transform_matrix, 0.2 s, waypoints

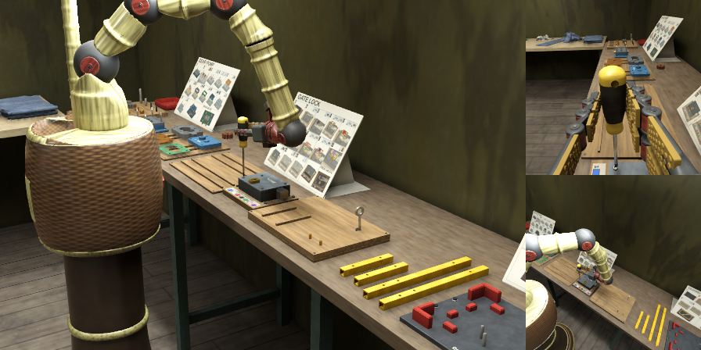R 486 66 217, -27 94 -20, 96 28 1, 32. Base. Camera -19 -1983 801, 25 91 -33, 96 -27 -1
matrix: -0.064 0.959 -0.275 0.486 0.190 0.282 0.940 0.066 0.980 0.008 -0.201 0.217; gripper: 0.032
base: 0.000 0.000 0.000

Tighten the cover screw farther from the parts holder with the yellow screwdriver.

matrix: -0.036 0.989 -0.142 0.483 0.197 0.146 0.969 0.065 0.980 0.007 -0.200 0.214; gripper: 0.010
